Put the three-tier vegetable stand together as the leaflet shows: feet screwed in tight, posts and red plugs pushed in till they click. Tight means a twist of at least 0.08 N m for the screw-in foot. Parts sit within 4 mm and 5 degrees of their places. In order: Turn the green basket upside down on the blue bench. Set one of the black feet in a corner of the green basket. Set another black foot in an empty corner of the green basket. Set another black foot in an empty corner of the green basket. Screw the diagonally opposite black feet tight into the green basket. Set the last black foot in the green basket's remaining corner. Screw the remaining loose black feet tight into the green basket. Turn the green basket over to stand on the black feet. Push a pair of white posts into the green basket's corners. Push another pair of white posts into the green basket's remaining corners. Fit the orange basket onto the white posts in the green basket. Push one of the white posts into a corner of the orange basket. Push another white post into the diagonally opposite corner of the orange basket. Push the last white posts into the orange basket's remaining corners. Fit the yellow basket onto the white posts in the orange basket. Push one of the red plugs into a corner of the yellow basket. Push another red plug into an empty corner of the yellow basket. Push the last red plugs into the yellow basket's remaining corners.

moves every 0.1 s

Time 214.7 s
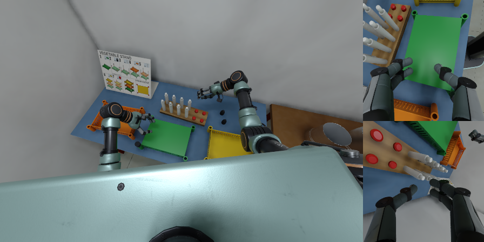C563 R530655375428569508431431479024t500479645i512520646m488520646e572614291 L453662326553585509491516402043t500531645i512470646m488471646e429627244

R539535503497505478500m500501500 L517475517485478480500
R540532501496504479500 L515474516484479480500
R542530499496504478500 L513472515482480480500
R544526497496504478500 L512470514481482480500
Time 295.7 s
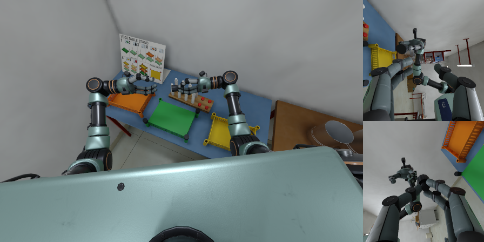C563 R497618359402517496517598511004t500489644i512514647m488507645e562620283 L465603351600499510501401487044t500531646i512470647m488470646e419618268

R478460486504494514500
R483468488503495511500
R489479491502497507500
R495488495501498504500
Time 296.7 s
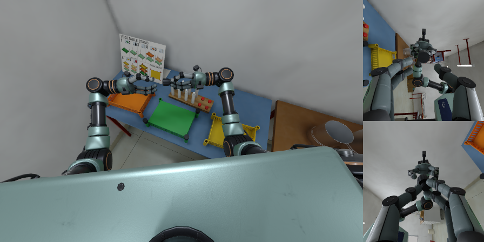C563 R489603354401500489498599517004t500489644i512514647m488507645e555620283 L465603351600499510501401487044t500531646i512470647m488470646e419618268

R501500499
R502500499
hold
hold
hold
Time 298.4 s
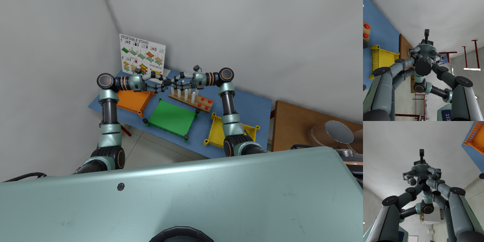C563 R489603354401500489498599516004t500489644i512514647m488507645e556620283 L479603354599507511508401488030t500523646i512476647m488477647e430619270

Lt500494500i500511500m500510500
Lt500498499i500501500m500501500
Lt500493497i500503498m500502499
Lt500488496i500506498m500505498
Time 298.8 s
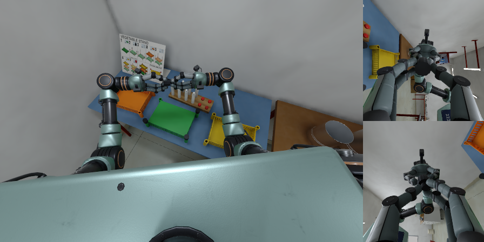C563 R489603354401500489498599516004t500489644i512514647m488507645e556620283 L479603354599507511508401488025t500521646i512479647m488479647e430619270

Lt500486495i500509497m500508497
Ri500494498
Rt500501500i500498500
Rt500499500i500501500m500501500
Rt500498500i500502500m500502500 Lt500488496
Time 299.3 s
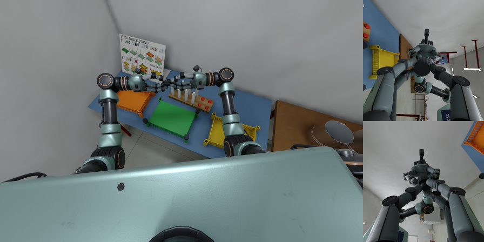C563 R489603354401500489498599516006t500488645i512515647m488507645e556620283 L479603354599507511508401488024t500520645i512479647m488479646e430619270

Rt500497500i500504500m500504500
Rt500495500i500504500m500505500
Rt500493501i500507500m500512501
Ri500505499m500512501
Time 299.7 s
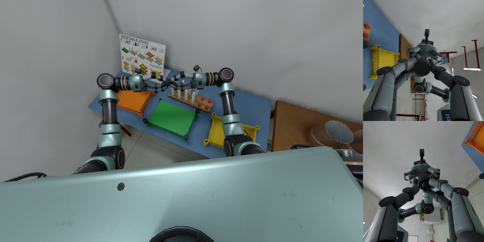C563 R489603354401500489498599516019t500482645i512520647m488515646e556620283 L479603354599507511509401488024t500520645i512479647m488479646e430619270

Rt500496500i500501499m500507501
Ri500499500
R502500499t500496500i500501500m500502500
R508499499m500502500
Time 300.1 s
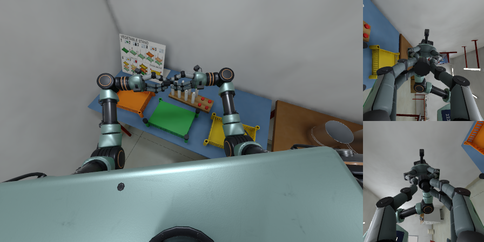C563 R490603354401500489498599516024t500479645i512521647m488520646e556620283 L479603354599507511508401488024t500520645i512479647m488479646e430619270

R515499500i500501500
R522499501
R524499502
R521499501
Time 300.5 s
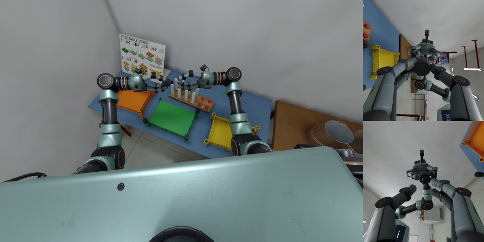C563 R498603355401500489498599516028t500477645i512522646m488522646e563620284 L479603354599507511509401488024t500520645i512479647m488479646e430619270

R514499500
R507499499
R502499499
hold
hold
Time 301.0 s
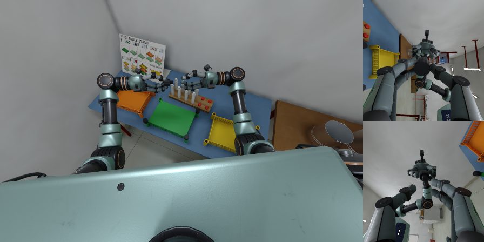C563 R502603356401500489498599516028t500477645i512522646m488522646e566619284 L479603354599507511509401488024t500520645i512479647m488479646e430619270

hold
hold
L501499499
hold
L501499499
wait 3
R499507498512499497500t500492500i500508500m500508500 L501509503496498504500
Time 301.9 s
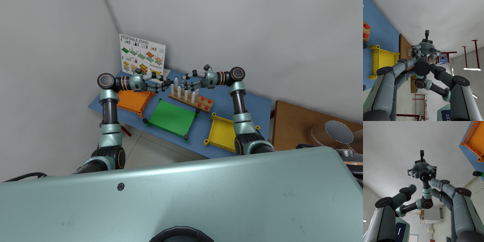C563 R502603356401501489499598518029t500477645i512522646m488522646e566619284 L479603354599508512509401489024t500520645i512479647m488479646e430619271

R497516497524498494500 L501521507491496509500
R497520497530497493500 L502532511487494513500
R497522497532496492500 L501540514483492516500
R498522497532495492500 L499543514482491518500t500489496i500510496m500509497
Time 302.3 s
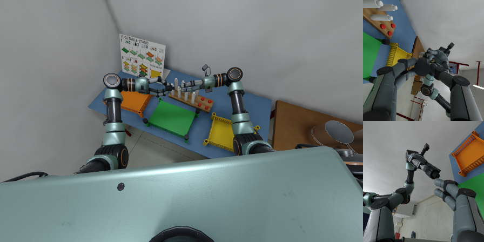C563 R500613355402517488506580560044t500469645i512530647m488530646e565619284 L479619360594531517529405512024t500520645i512479647m488479646e433619272

R499523496533495492500 L497545513481490520500
R500522496533493492500 L494545511480489521500
R500522497532492492500 L492544508481488521500
R501521497531491492500 L489541506482487521500
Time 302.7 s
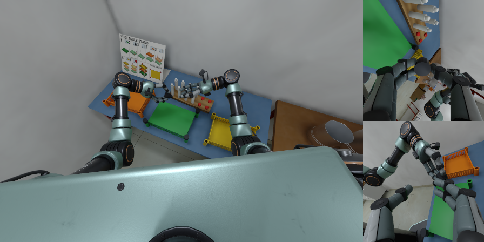C563 R500622354406531490506547588044t500469645i512530647m488530646e563620282 L477638364579558517548422540024t500520645i512479646m488480646e438617276

R502520497531490491500 L486539504482486522500
R504519497531488491500 L484536501483486522500
R505520497530486491500 L482533499484485523500
R505520497529485490500 L479529498486485524500
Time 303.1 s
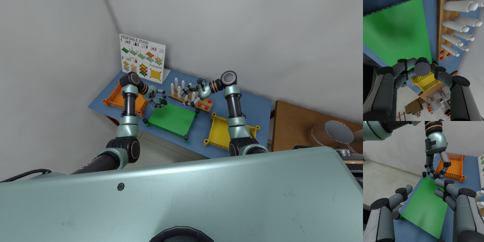C563 R502632353412547492492503600044t500469645i512530647m488530646e561621280 L469655365553584513557454568024t500520645i512479646m488480646e444615279

R506519497528484490500 L477524497487485524500
R507518497528483491500 L476519495488484524500
R508518498527482491500 L476515495490484525500
R509517498526481490500 L478510495492487522500
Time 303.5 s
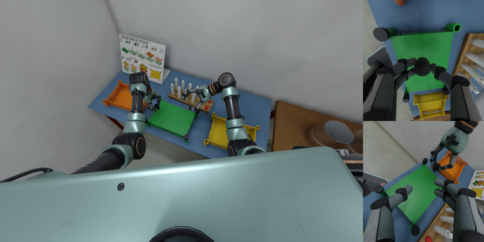C563 R506642353423564494462462584044t500469645i512530647m488530646e559622279 L457665363514599503547491588024t500520645i512479646m488480646e450612282

R509516497525480490500 L483505496494490517500
R510516496525478489500 L489502497497494511500
R511515497523477489500
R512514497522476489500
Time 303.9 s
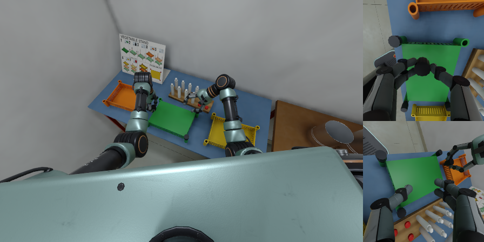C563 R511650352436577496432446549044t500469645i512530647m488530646e557623277 L453666363500600499541500591024t500520645i512479646m488480646e452611283

R513513497521476489500
R514513497520474489500
R514512496518474489500
R515511496517473489500
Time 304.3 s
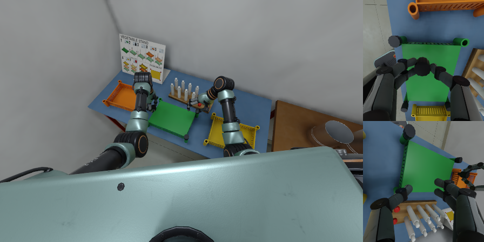C563 R517655351449586498414449508044t500469645i512530647m488530646e555623275 L453666363500600499541500591024t500520645i512479646m488480646e452611283

R515510496516472488500
R515508495514472488500
R516507495512471488500
R517507495511470489500
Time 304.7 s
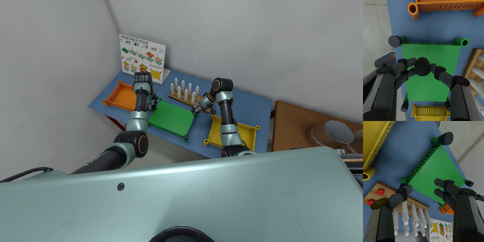C563 R525660349467594498416470456044t500469645i512530647m488530646e553624273 L453666363500600499541500591024t500520645i512479646m488480646e452611283

R518506495510469488500
R518505494508469488500
R518504494507469488500
R518503493505469488500
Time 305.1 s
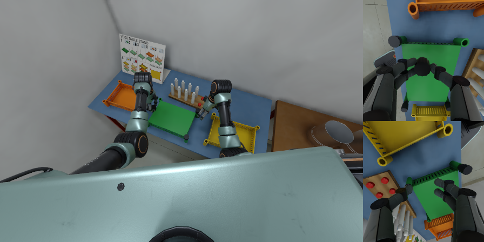C563 R534663347485599499442490419044t500469645i512530647m488530646e551625271 L453666363500600499541500591024t500520645i512479646m488480646e452611283

R518502493504469488500
R516501494503473490500
R513500494502477491500
R507500496501487495500
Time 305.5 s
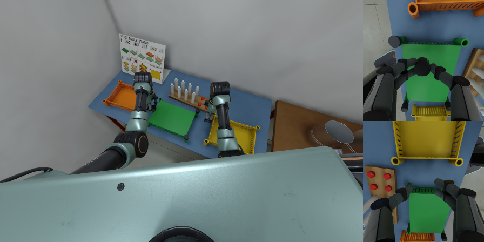C563 R540664345499600499475499403044t500469645i512530647m488530646e549625269 L453666363500600499541500591024t500520645i512479646m488480646e452611283

hold
hold
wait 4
R499498500
hold
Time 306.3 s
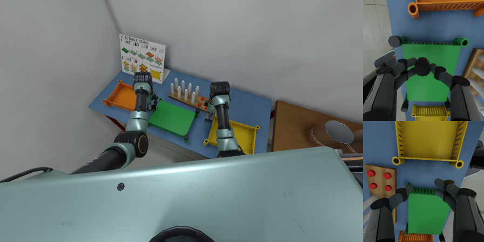C563 R540664345500600499476499403044t500469645i512530647m488530646e549625269 L453666363500600499541500591024t500520645i512479646m488480646e452611283

R500499499
hold
hold
B500504496
B501512488
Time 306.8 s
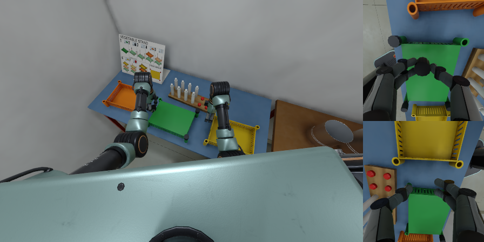C563 R540664345500600499476499403044t500469645i512530647m488530646e548625269 L453666363500600499541501591024t500520645i512479646m488480646e452611283

B502522478
B503530470
B504538462
B505545454
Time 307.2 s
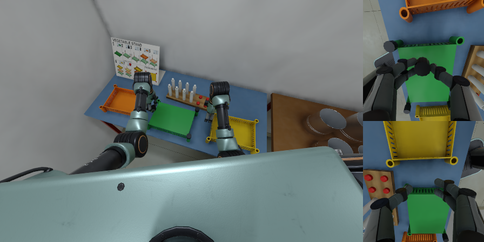C563 R540664345500600499476499403044t500469645i512530647m488530646e550625270 L452666363500600499541500591024t500520645i512479646m488480646e453611283

B506552447
B507557442
B507561439
B508565435
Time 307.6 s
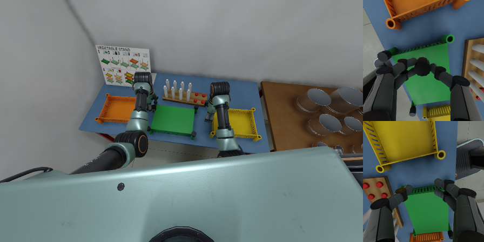C563 R540664345500600499476499403044t500469645i512530647m488530646e551625270 L453666363500600499541501591024t500520645i512479646m488480646e454611283

Lt500489497i500509498m500509497 B509567431
B509568429
B509569430
B509567432
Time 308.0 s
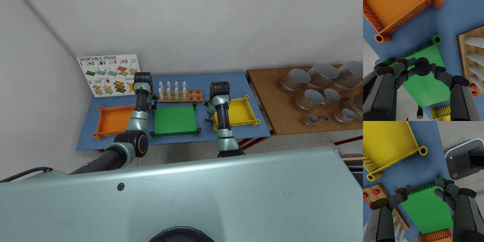C563 R541664345500600499476499403044t500469645i512530647m488530646e551625271 L453666363500600499541500591024t500520646i512479647m488480646e455610283

B509565433
B508562436
B507560439
B506552447
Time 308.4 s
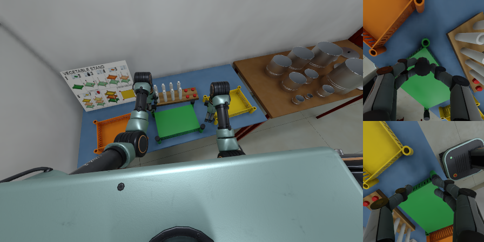C563 R541664345500600499476499403044t500469645i512530647m488530646e549625269 L453666363501600499541500591024t500520646i512479647m488480646e453610284

B506547452
B504539460
B503532468
B502524475
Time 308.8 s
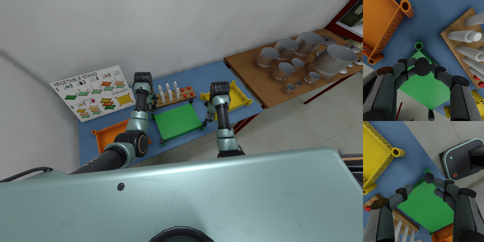C563 R541664345500600499476499403044t500469645i512530647m488530646e550625269 L453666363501600499541500591024t500520646i512479647m488480646e454611283

B501515484
B500506494
hold
hold
